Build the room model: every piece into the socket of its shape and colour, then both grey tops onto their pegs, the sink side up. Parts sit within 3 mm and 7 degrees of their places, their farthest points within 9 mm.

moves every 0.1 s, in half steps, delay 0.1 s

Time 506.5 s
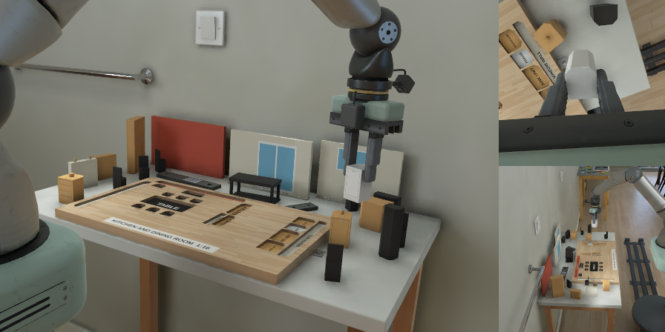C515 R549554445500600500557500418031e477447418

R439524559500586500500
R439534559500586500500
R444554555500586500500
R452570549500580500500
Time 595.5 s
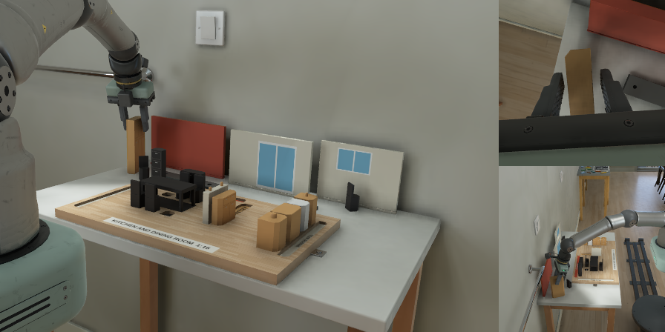C515 R430561569505594533599500485042e425487461

R500500500501500502470
hold
hold
hold
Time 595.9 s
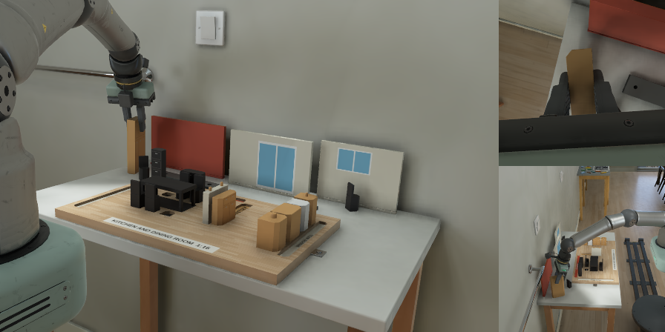C515 R430561569505594534599501485024e425487461

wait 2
R503470497
R508436491
R521410475
R536404458500502500500
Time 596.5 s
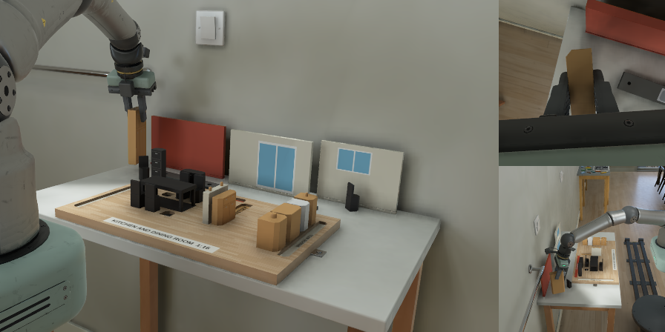C515 R431552567505594534599501485024e425482459

R554412439499506498500e509398447
R566428426499508498500e511402440
R573448418498510501500e518410437
R578462412498512501500
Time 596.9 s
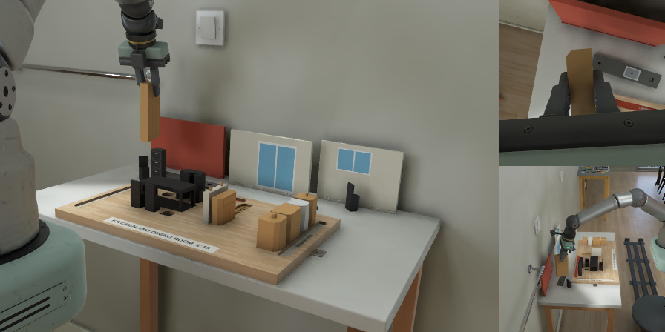C515 R444535553507594534598500480024e428461448

R580474411499514498500
R580482411499514498500
R583488408498514501500
R584494407498514501500
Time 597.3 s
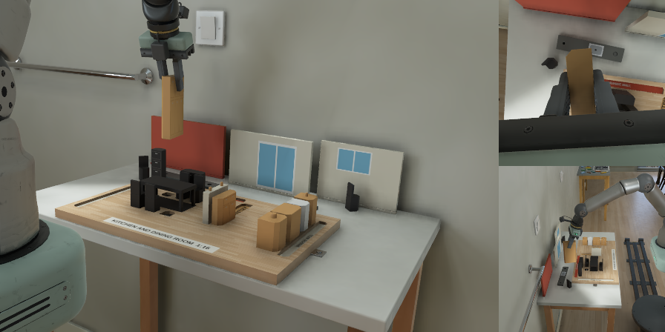C515 R462530533510594533595500470024e433445434

R583500408500514500500
R581506409499514498500
R581512409499514498500
R580520411500512500500
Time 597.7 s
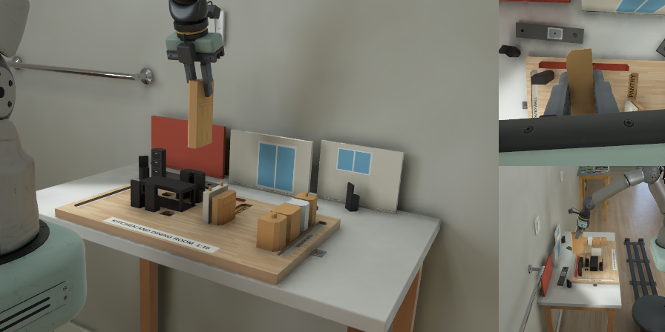C515 R480530513514594531592500460024e438436422

R576534413500512500500
R571550420500510500500
R560572434500508500500
R546586448
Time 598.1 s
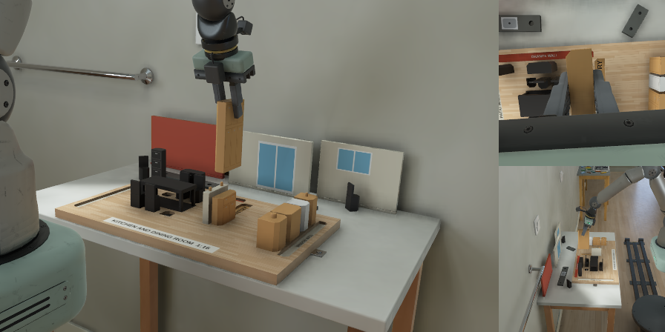C515 R497540494516594531588500453024e445432415

R526580472500502500500
R510558487
R502530496
hold
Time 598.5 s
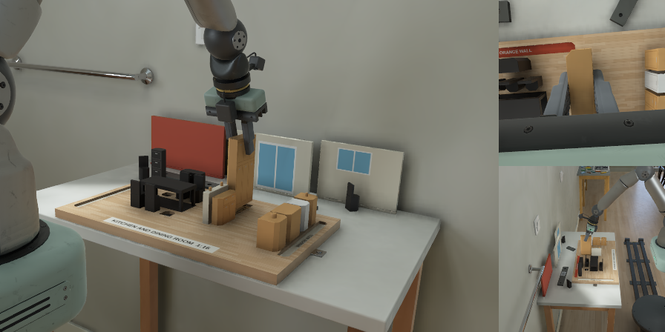C515 R502555489517594530587500451024e453437419

hold
hold
R501502502
R501508502
R501514502
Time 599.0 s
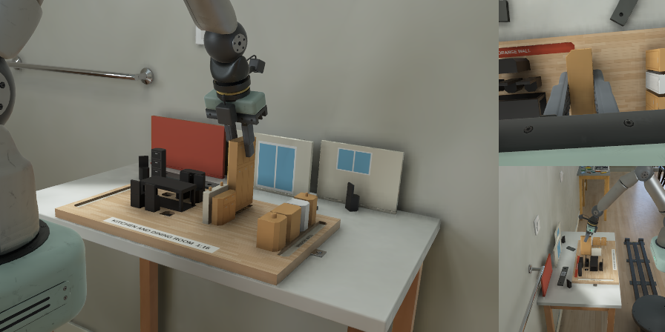C515 R502556489517594530587500451024e454437419

R500514500
R500510500
hold
hold
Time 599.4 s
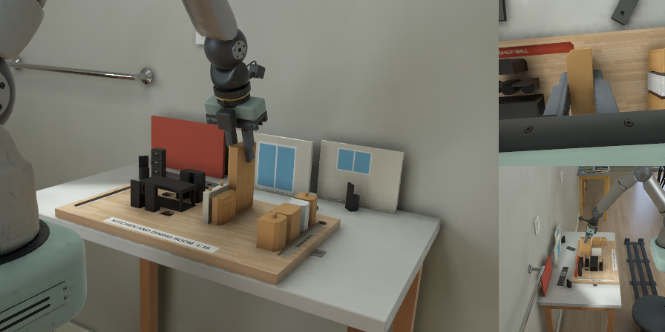C515 R502558489517594530587500451024e455438421

R500502500499500498510
R500502500499500498508
hold
hold
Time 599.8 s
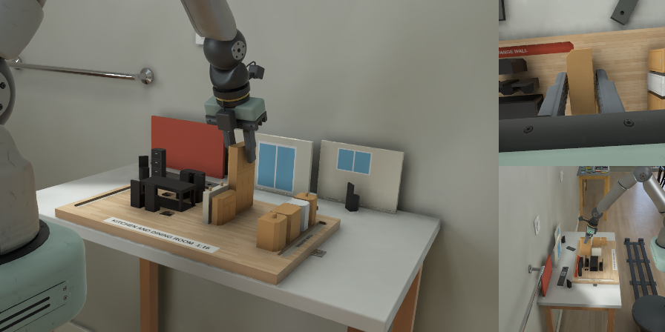C515 R502559489517594530587499451032e454438421

hold
hold
R500470500
R500436500
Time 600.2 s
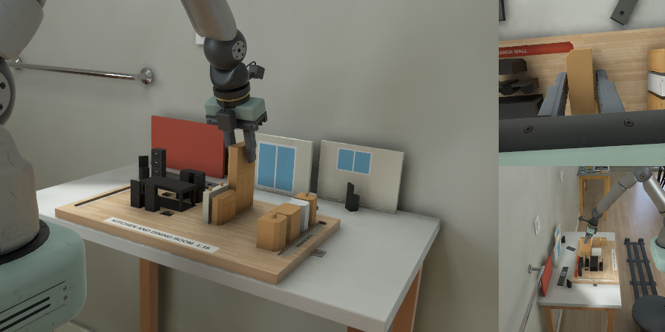C515 R502558489517594530587499451032e454438421

R503406500499490498500
R512396506495476494500
R544414513490460488500
R576448524487446484508
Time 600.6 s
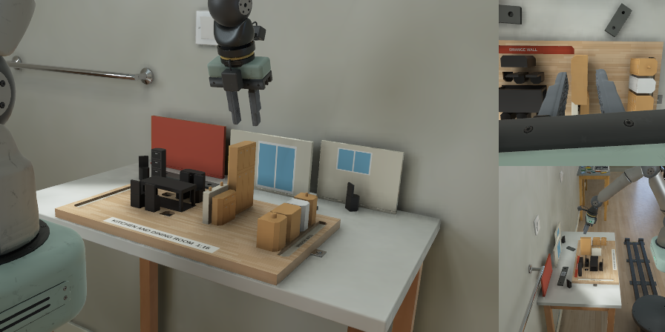C515 R504538490517594530593495463032e450432413

R597490532485434481500
R606518536484426480509e579552542
R610532538484422480500e586564544
R608536536485420481509e590574536
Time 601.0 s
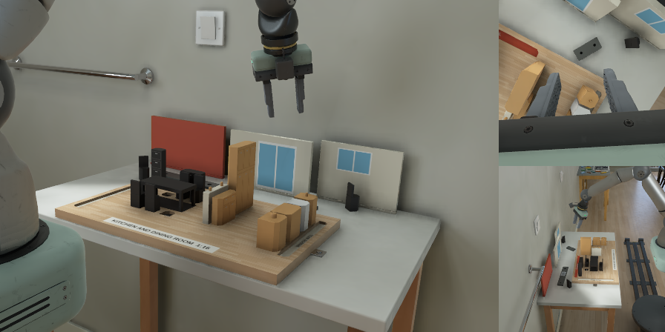C515 R526536497516595527597480515049e463439417

R607534535487422480500
R608534536487426480509
R607538537489434483500
R600540535490444488500
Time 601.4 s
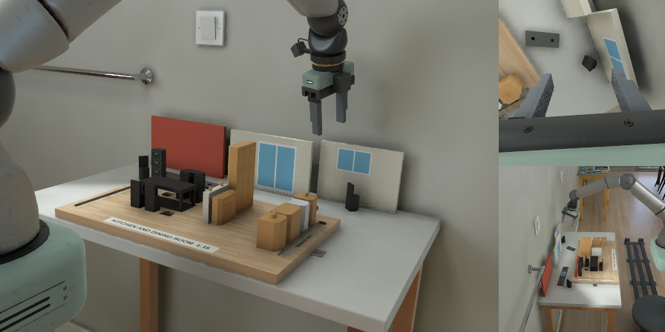C515 R550544505514596524568473568067e482458425

R574540525495464491500
R544534516498482494500
R520516509
R507506505502498499500
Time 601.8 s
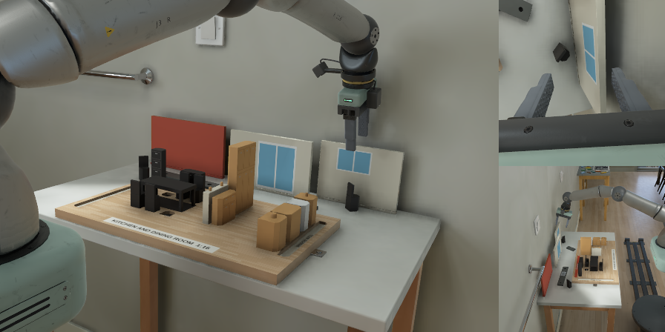C515 R564552509513596523549473583067e495480430

hold
hold
hold
hold
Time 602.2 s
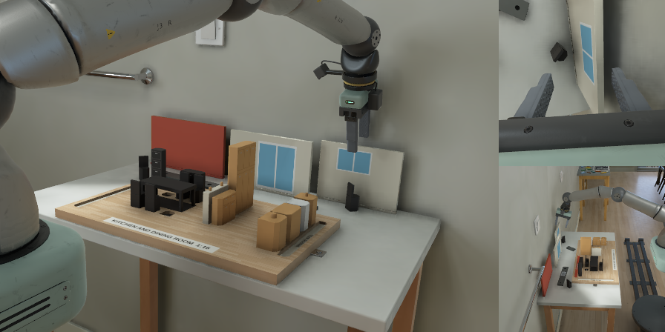C515 R564552510514596524548472583067e495481430

R501522504
R503542510
R504548512
R505538509499500498480
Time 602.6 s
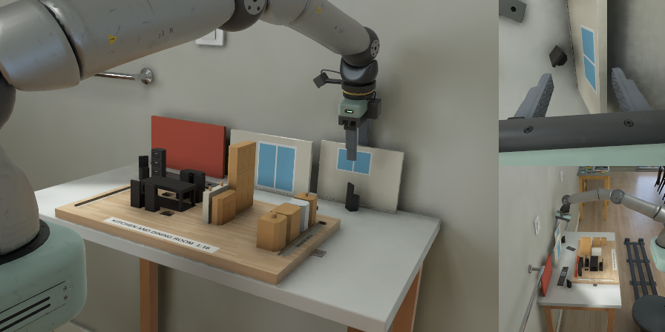C515 R565558511513596524548472583067e496485432

R501522502
R496510495500500500461
R497502490
R495502491500500500483
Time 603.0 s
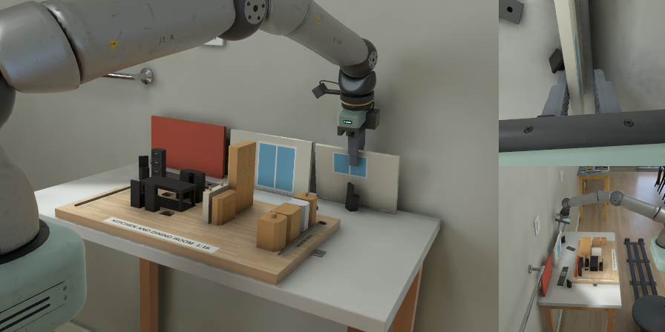C515 R565562511514596524548473583027e496488433

R494502492
R495502491
hold
hold
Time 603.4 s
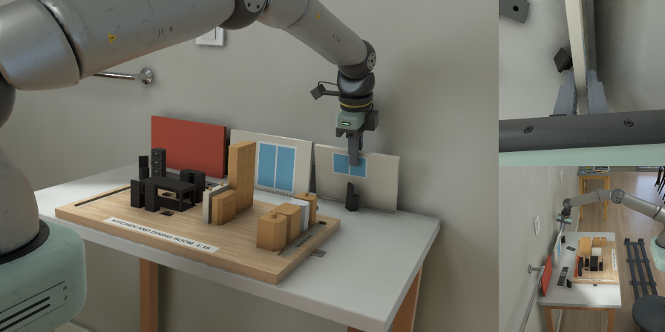C515 R564563509514596524548472583010e496484431

hold
R500500500500500500495
R500500500500500500495
R500502500498500501495
hold
